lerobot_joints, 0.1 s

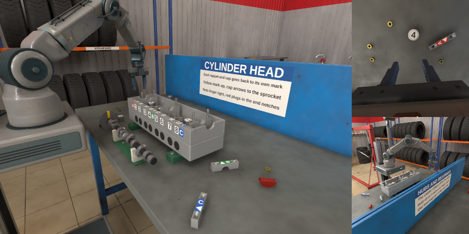R joints -22 52 22 75 -21 56 -43, 573 354 916, 1 0 -100, 100 1 1, 52. Torso joints 544. Base. Camera 84 -740 1156, 53 78 -34, 82 -57 -1
{"j1.pos": -22.0, "j2.pos": 51.6, "j3.pos": 21.8, "j4.pos": 75.5, "j5.pos": -20.5, "j6.pos": 56.4, "j7.pos": -43.3, "grip.pos": 48, "t1.pos": 543.6, "forward.pos": 0.0, "left.pos": 0.0, "turn_left.pos": 0.0}

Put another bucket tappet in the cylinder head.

{"j1.pos": -26.5, "j2.pos": 58.9, "j3.pos": 21.0, "j4.pos": 65.6, "j5.pos": -21.2, "j6.pos": 58.3, "j7.pos": -41.8, "grip.pos": 48, "t1.pos": 543.6, "forward.pos": 0.1, "left.pos": 0.0, "turn_left.pos": 0.0}
